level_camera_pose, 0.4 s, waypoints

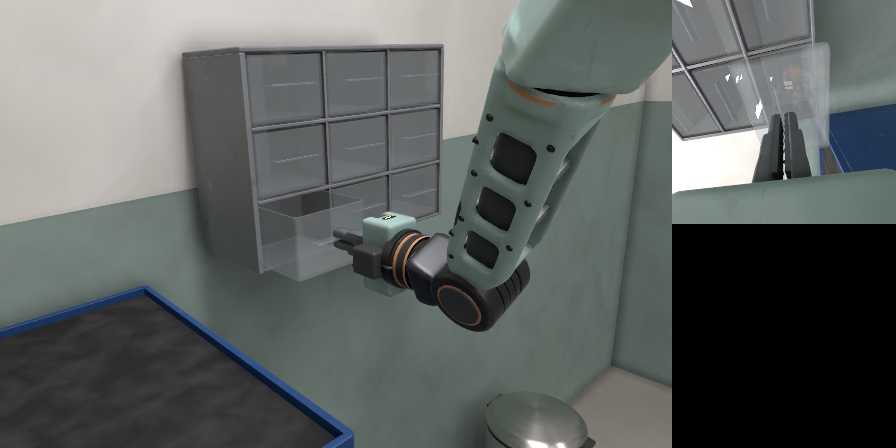R -15 216 663, -66 0 75, 0 100 0, 3. Camera 1273, -1 29 96, 100 4 0
R496554416434500575500600500003

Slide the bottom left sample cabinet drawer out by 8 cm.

R496554415435500576500600500016
